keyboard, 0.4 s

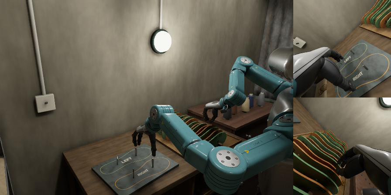R 354 468 1065, -5 97 22, -59 -20 78, 12, tips 15 33 124, 24 60 125, 6 60 125. L -4 471 771, -1 100 1, 67 1 -74, 90, tips 15 6 124, 24 -99 126, 6 -99 125. Base. Camera 614, 0 30 95, 100 0 0

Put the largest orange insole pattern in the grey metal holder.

R> f31 s2 e1 j1 x7 thumb 0 5 0 index 0 -6 0 middle 0 -5 0
